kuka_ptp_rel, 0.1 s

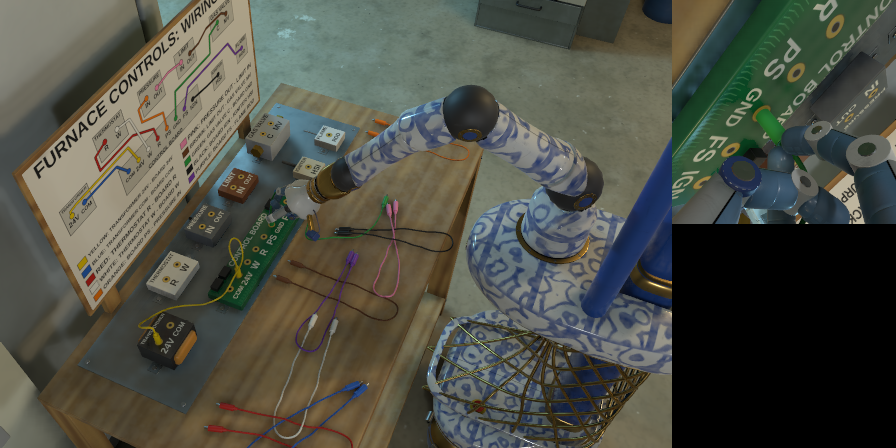R joints -37 44 -23 105 -30 -12 44, 662 188 899, 68 15 -72, 69 19 70, 13, tips 0 28 103, 7 3 143, -8 2 142. Torso joints 538. Base. Camera 127 1029 2071, 26 -58 -77, -91 -41 1

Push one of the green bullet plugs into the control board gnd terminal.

PTP_REL {A1 -0.40, A2 0.36, A3 -0.35, A4 0.15, A5 0.42, A6 -0.38, A7 -0.06}
GRIP(14.1)
SET_thumb({thumb_x 0.0, thumb_y 0.0, thumb_z -1.3})
SET_index({index_x -0.4, index_y -1.2, index_z -0.6})
SET_middle({middle_x 0.4, middle_y -1.2, middle_z -1.1})
